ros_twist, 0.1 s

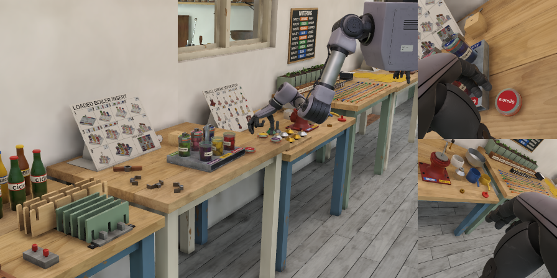R 496 -329 317, 6 0 -100, 100 0 6, 96, tips 15 -12 123, 26 105 124, 5 106 125, -16 106 122, -40 102 103. L 325 467 108, -1 0 -100, -38 -92 1, 71, tips 15 -3 124, 24 -90 125, 5 -90 125, -11 -40 66, -27 -38 59. Base. Camera -1824 1138 709, 94 -18 -28, -19 -98 2

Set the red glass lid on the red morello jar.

right_twist: {linear: {x: 0.000, y: 0.000, z: 0.000}, angular: {x: 0.00, y: 0.00, z: 0.00}}
right_gripper: {position: 0.096}
right_thumb: {thumb_x: 0.000, thumb_y: 0.000, thumb_z: 0.000}
right_index: {index_x: 0.000, index_y: 0.000, index_z: 0.000}
right_middle: {middle_x: 0.000, middle_y: 0.000, middle_z: 0.000}
right_ring: {ring_x: 0.000, ring_y: 0.000, ring_z: 0.000}
right_little: {little_x: 0.000, little_y: 0.000, little_z: 0.000}
left_twist: {linear: {x: 0.073, y: 0.124, z: -0.162}, angular: {x: 0.05, y: -0.03, z: 0.34}}
left_gripper: {position: 0.071}
left_thumb: {thumb_x: 0.000, thumb_y: 0.000, thumb_z: 0.000}
left_index: {index_x: 0.000, index_y: 0.000, index_z: 0.000}
left_middle: {middle_x: 0.000, middle_y: 0.000, middle_z: 0.000}
left_ring: {ring_x: 0.000, ring_y: 0.000, ring_z: 0.000}
left_little: {little_x: 0.000, little_y: 0.000, little_z: 0.000}
cmd_vel: {linear: {x: 0.000, y: 0.000}, angular: {z: 0.00}}
